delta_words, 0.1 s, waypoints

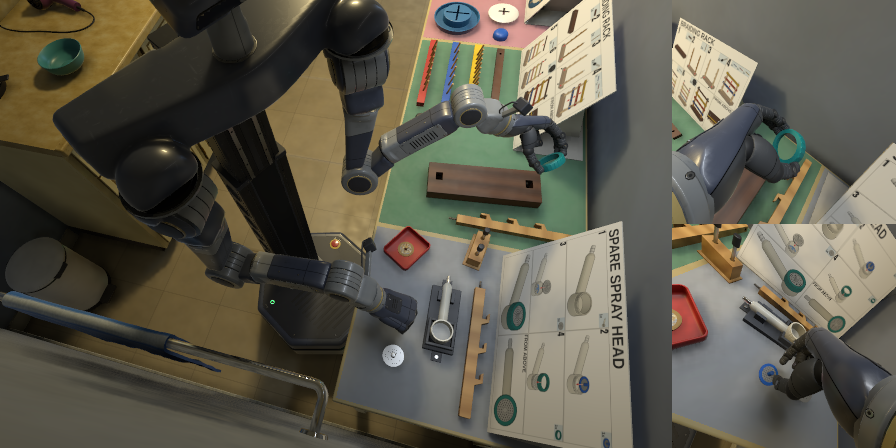R 69 955 241, 0 100 1, 97 1 -25, 9, tips 15 30 124, 16 64 125, 6 43 74, -10 40 66, -21 39 60. L 416 777 535, 49 65 -59, -77 0 -64, 52, tips 15 -13 124, 24 -79 126, 7 -80 125, -10 -43 56, -22 -42 51. Base. Camera 1009, -7 89 45, 100 8 0

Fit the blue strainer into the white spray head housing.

R down 1 near 2 tipaway 0t500500500i500500500m500500500r500500499l501500500 L up 1 away 1 close 14t502482498i498510499m500509498r501501500l501501500 B501500500
